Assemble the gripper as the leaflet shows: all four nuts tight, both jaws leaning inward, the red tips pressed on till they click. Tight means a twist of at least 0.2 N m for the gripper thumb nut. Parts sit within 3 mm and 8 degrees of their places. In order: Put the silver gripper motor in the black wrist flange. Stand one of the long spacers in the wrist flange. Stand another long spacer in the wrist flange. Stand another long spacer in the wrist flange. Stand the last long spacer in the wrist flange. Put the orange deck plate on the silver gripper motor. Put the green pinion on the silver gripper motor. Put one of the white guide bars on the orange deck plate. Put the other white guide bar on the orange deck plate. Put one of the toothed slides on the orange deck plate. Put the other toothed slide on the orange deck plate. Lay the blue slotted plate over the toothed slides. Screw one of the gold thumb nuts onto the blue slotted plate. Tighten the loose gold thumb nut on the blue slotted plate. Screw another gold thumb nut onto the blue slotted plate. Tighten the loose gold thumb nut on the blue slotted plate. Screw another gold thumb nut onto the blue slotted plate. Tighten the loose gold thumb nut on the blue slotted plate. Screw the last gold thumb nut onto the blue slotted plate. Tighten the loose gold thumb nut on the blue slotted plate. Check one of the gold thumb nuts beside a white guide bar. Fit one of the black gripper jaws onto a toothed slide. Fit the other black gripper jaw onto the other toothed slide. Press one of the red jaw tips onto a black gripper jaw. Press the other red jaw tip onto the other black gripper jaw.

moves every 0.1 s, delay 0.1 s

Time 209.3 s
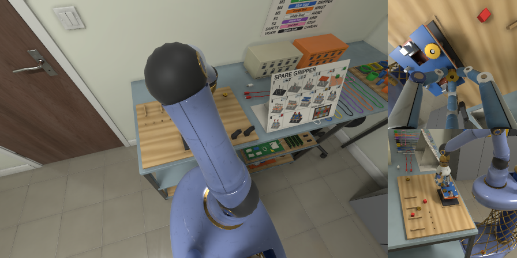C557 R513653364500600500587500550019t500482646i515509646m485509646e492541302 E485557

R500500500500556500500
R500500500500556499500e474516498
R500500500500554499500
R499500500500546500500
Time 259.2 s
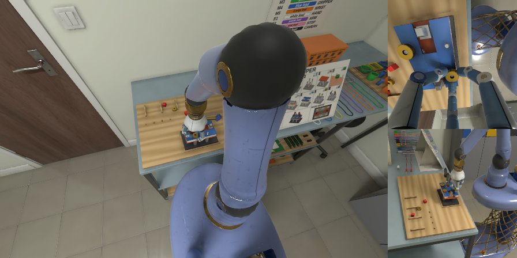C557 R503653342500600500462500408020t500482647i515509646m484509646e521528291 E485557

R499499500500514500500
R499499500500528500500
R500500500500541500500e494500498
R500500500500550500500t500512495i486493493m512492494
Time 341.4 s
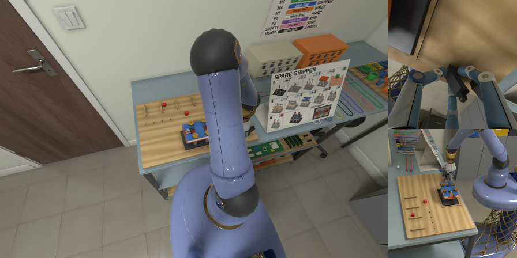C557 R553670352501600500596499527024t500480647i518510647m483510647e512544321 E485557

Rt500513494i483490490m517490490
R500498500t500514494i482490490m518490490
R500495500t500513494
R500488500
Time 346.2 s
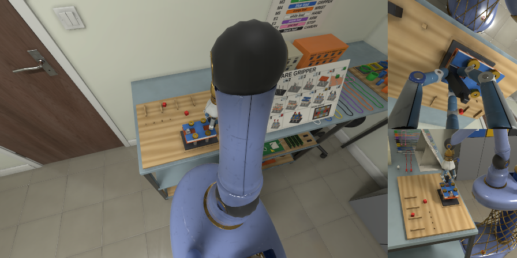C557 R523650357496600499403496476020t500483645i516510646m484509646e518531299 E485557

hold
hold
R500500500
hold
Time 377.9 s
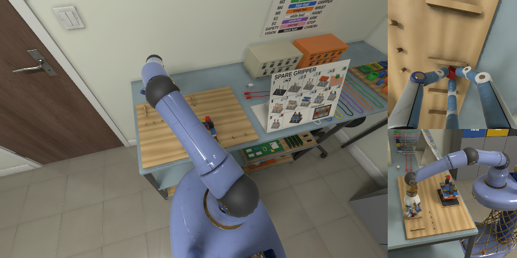C557 R458670406500600500509500600018t500483646i514508647m484509647e480578333 E485557

R501496500
R502496500
R504498501
R506499501
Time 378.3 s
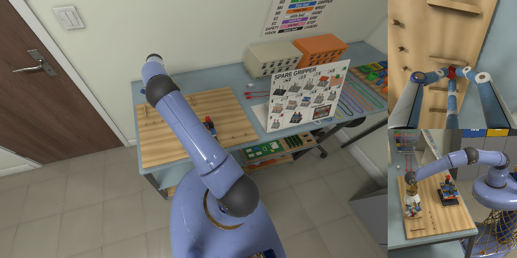C557 R459669406500600500509500600018t500483646i514508647m484509647e480577332 E485557

R505499501
R504500501
R503501501
R501503500
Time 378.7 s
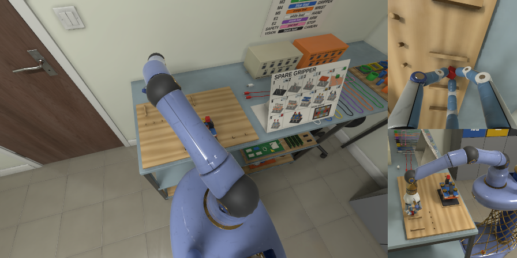C557 R461669407500600500509500600018t500483646i514508647m484509647e481577333 E485557

R500504500
R500503500
R500501500
hold
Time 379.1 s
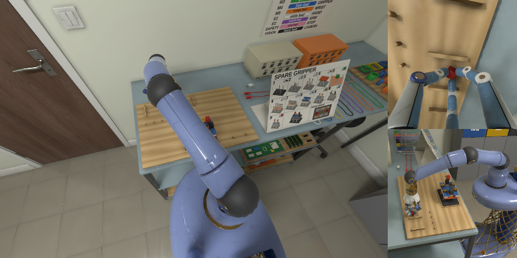C557 R461670407500600500509500600018t500483646i514508647m484509647e481578333 E485557

hold
Rt500502499i497499498m503499498
Rt500501500i499500500m501500500
Rt500499500i501500500m499500500
Rt500498500i501501500m499501500
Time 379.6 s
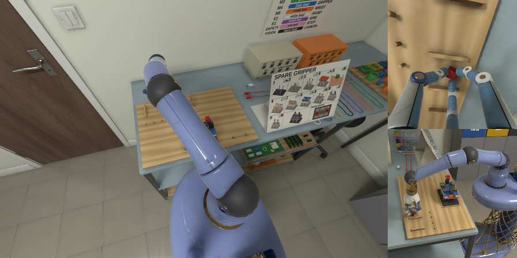C557 R461670407500600500509500600020t500482647i515509647m483509647e481578333 E485557

Rt500497500i502501500m498501500
Rt500497500i503501500m498501500
Rt500495500i507504500m495503500
hold
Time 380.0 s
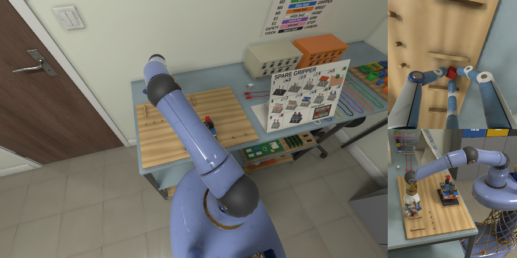C557 R461670407500600500509500600027t500478647i518510647m481511647e481578333 E485557

Rt500497500i504502500m497502500
Ri501501499m499501500
hold
R500501500
R500503500
R500504500
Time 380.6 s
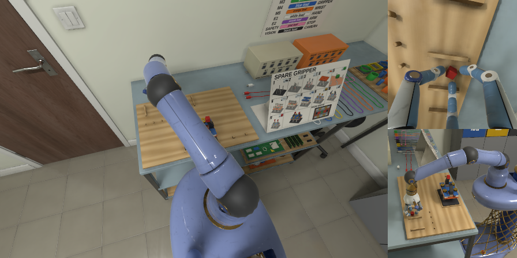C557 R461671407500600500509500600034t500475647i522512646m478513647e481578333 E485557

R500503500
R500502500
hold
hold
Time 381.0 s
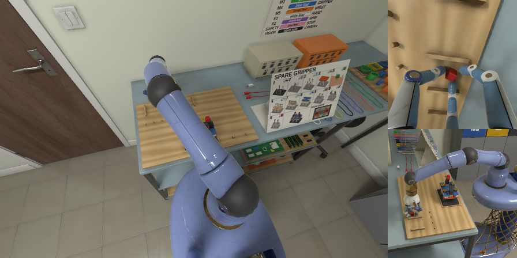C557 R461672407500600500509500600034t500475647i522512646m478513647e481579334 E485557

R500500499
hold
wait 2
Rt500505500i496498500m505497500
hold
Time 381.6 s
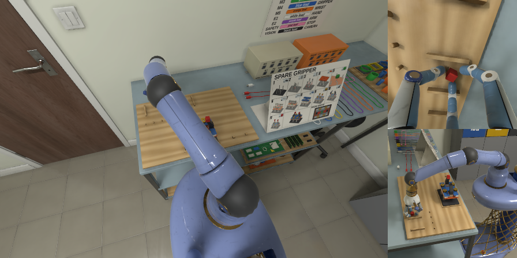C557 R461672406500600500509500600034t500475647i522512646m478512647e481579333 E485557

Rt500505500m505497500
Rt500505500i496498500m505497499
Rt500505500i496498500m505497499
Rt500505500i496498500m505497500
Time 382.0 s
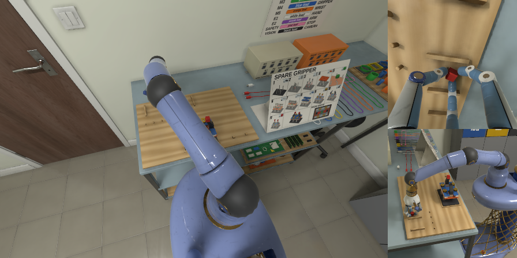C557 R461672406500600500509500600021t500482647i517510646m485509647e481579333 E485557

Rt500501499i499499499m501499499
Rt500506497i492495496m508496496
Rt500512494i485491492m515492491
Rt500515492i481489489m518490488
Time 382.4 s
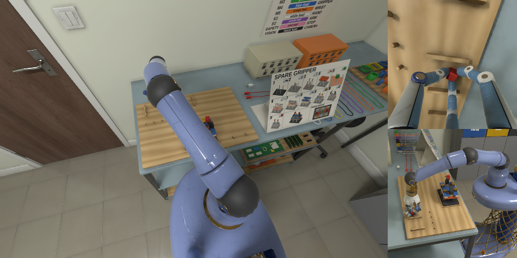C557 R461672406500600500509500600017t500484646i516509646m486508646e481579333 E485557

R500498500i482490489m518490489
R500494500t500513493
R501487500t500512494
R502479498i482491490e500489494
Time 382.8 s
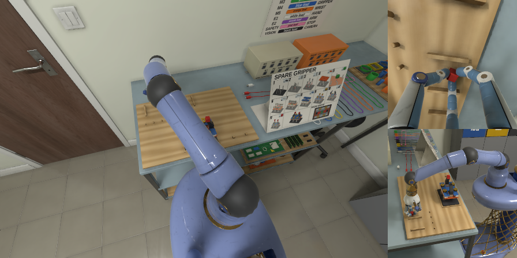C557 R461670406500600500509500600015t500486645i515508646m487507646e481577333 E485557

R504472493500499500500e500481489
R509467486500497500500e503471484
R517464476500495500500e507461476
R523463467500494500500e511454469
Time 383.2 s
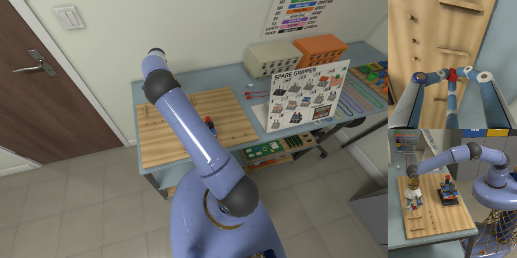C557 R464658402500600501506499600015t500486645i515508646m487507646e483564325 E485557

R528463459499493500500e516452463
R532463452499491499500
R535465449499490499500
R535469448499490499500
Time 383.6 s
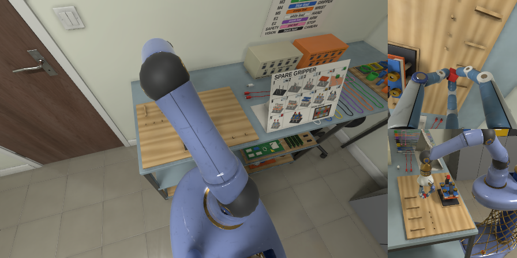C557 R476641384499600502494498600015t500486645i515508646m487507646e493542307 E485557

R534477450499490499500
R534485451499490498500
R531491455499491498500
R526496462498493499500i481492490m518492490
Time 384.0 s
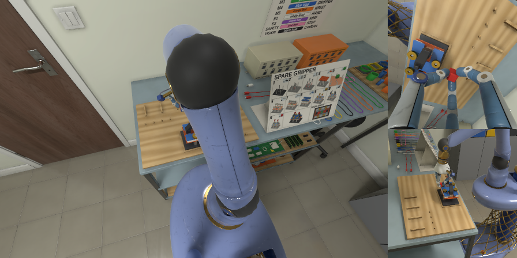C557 R491632362499600502479497598015t500486645i515508646m487507646e512529289 E485557

R518500474498495499500
R511500484499497499500
R506500491
R503500496
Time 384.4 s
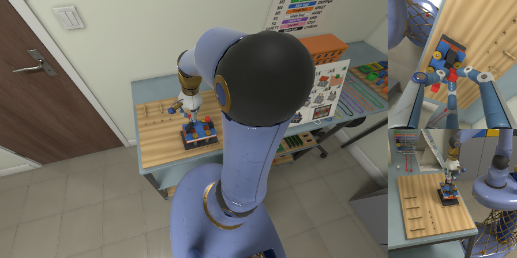C557 R498632352499600502473498596015t500486645i515509646m487507646e521527284 E485557

R501500499499499499500
hold
hold
hold
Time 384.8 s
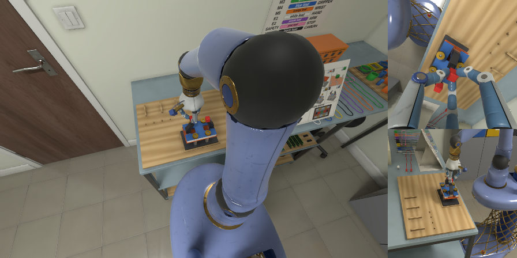C557 R499632351500600501472499596015t500486645i515509646m487507646e521527284 E485557

R500501498503502499500
R500503497506504498500
R500505497505503498500
R499506499503501499500
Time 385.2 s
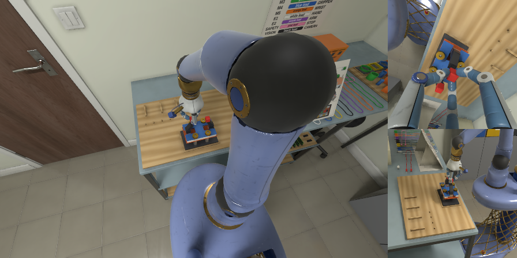C557 R499633350502600507475494597015t500486645i515509646m486507646e523526283 E485557

R500506500
R500505500i481491489m519493489
R500505499
R500504500
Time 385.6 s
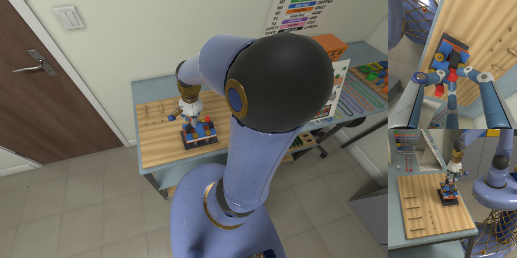C557 R499636350503600508475493597015t500486645i515509646m487508646e522527283 E485557

R501502500
hold
R500501500
hold
Ri480491488m521492488
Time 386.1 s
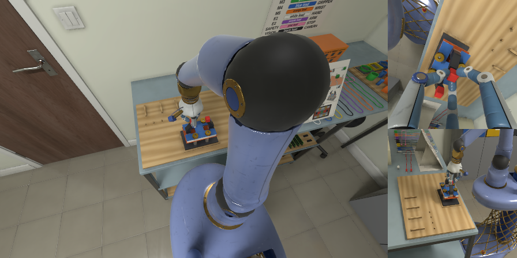C557 R499636350503600508476493597015t500486645i515509646m487508646e522527283 E485557

R500503500t500513493i479490487m521491487
R500505500m522491487
R500507500
R500508500
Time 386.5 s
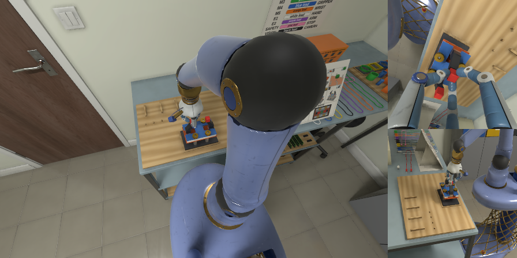C557 R499637350503600508475493597014t500487645i515509645m487508646e521527284 E485557

R499509500
R499509500
Rt500511495i479490488
hold
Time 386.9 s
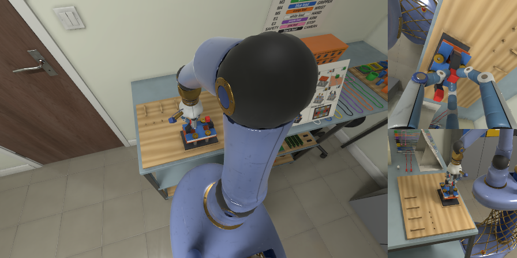C557 R499639351503600508476493597014t500487644i514509645m486508646e520527285 E485557

R499506500
hold
R499505500t500513493i482488489m520488487
R499502500
R499498500
R500497500
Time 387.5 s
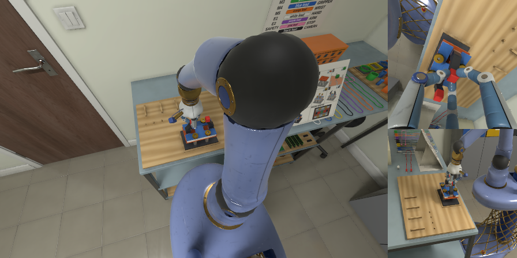C557 R499638350503600508475493597014t500487645i514509645m486507646e520527284 E485557

R500496500
R500496500
R500497500
hold
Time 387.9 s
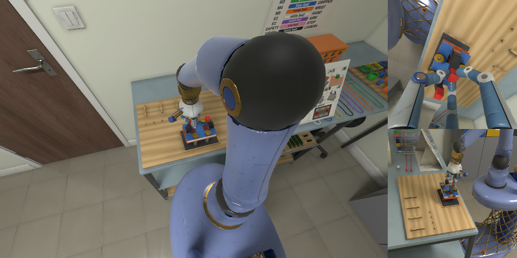C557 R499637350503600508475493597014t500487645i515509645m486507646e521527283 E485557

hold
Ri481489489m520490488
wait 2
R500501500
R500503500
R500503500
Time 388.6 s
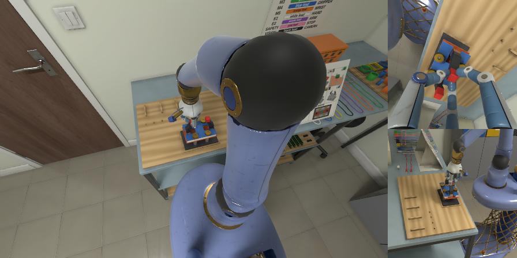C557 R499638350503600508475493597014t500487645i515509645m486507646e521527284 E485557

R500503500
hold
hold
hold
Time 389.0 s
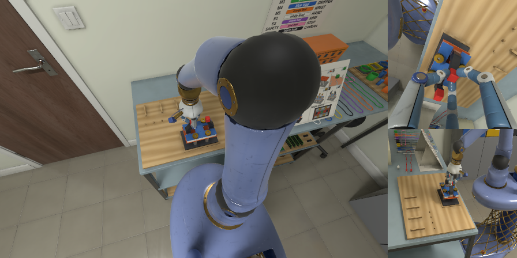C557 R499638350503600508475493597014t500487645i515509645m486507646e520527284 E485557

Rt500507497i490494495m511495495
Rt500500499i499500500m501500500
Rt500499500i501500500m499500500
Rt500499500i501501500m499501500
Rt500498500i501501500m499501500
Ri501501500m499501500
Rm500500499
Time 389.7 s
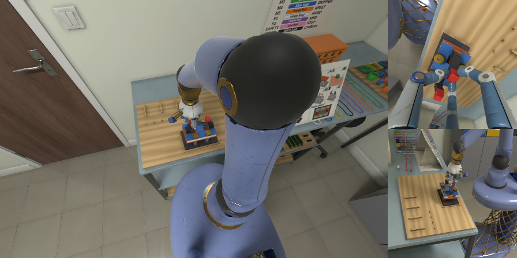C557 R499638350503600508475493597021t500483645i517511646m483509646e520527284 E485557

Rm500500499
R500498500i499499500
R500495500
R500491500
R500486500
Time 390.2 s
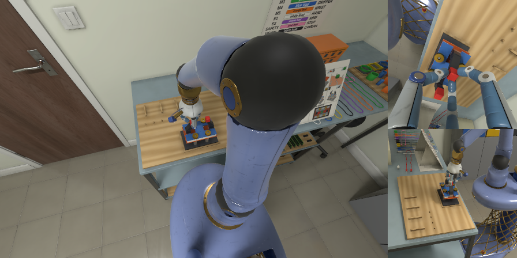C557 R499636350503600508476493597021t500483645i517510646m483509646e522527283 E485557

R500482500t500499500
R500481500t500497501i501500500m499501501
R500484500t500497501i502501500
R500490500t500497501m498501501
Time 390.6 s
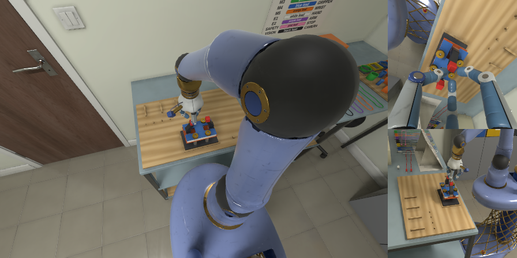C557 R499629350503600508475493597023t500481646i517510646m483509646e527526281 E485557

R500495500i501501501m499501500
R500497500
hold
hold
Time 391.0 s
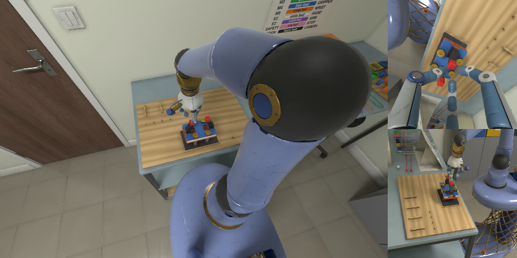C557 R499627350503600508475493597026t500479646i518511647m482510646e528526280 E485557

hold
R501497502t500494500i505503499m495503500
R502493505t500488500i510505499m490506500
R503487509t500484500i514508500m486508500
R503481513t500484500i515508500m485509500
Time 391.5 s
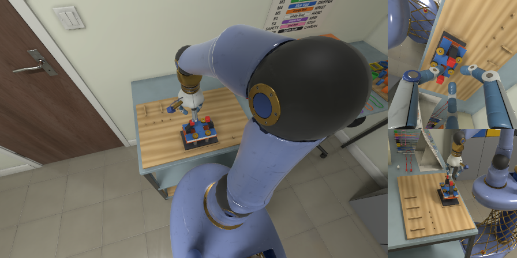C557 R500624352503600508475493597047t500468646i527516646m473515646e528526280 E485557

R504476516
R505473519i506503500
R506472520
R505472519
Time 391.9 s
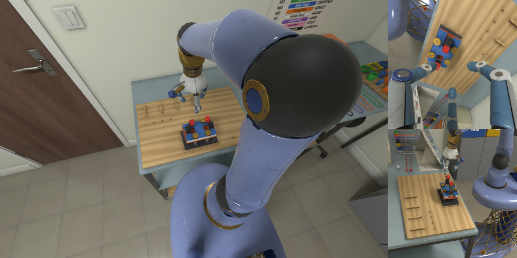C557 R501612360502600507475493597069t500457646i537521646m463521646e526526282 E485557

R505474517
R504479514
R503486510
R501492506
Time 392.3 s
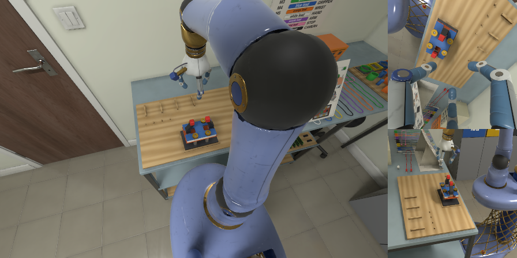C557 R503603367503600507475493597069t500457646i537521646m463522646e523527284 E485557

R500496503
R501498501
hold
R500500500
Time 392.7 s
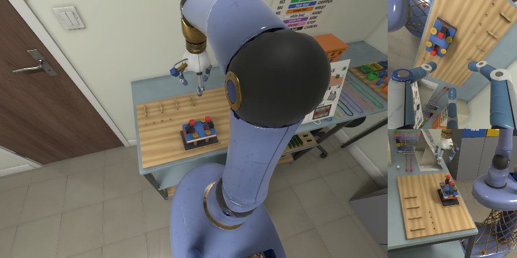C557 R503602367503600508475493597069t500457646i537521646m463522646e522527285 E485557

hold
hold
hold
hold
hold
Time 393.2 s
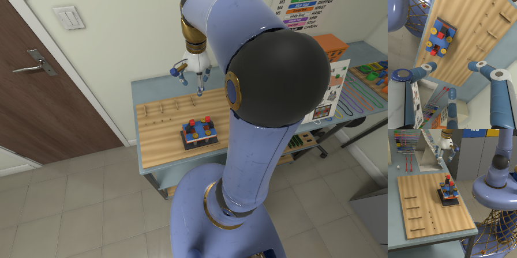C557 R503602367503600508475493597069t500457646i537521646m463522646e522527285 E485557

hold
hold
hold
hold
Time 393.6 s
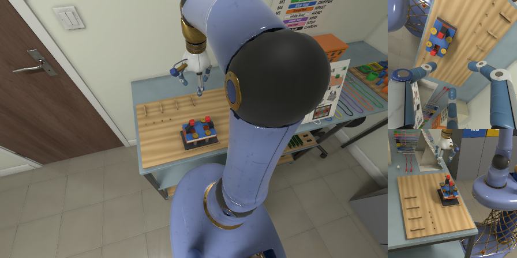C557 R503602367503600508475493597069t500457646i537521646m463522646e522527285 E485557

done
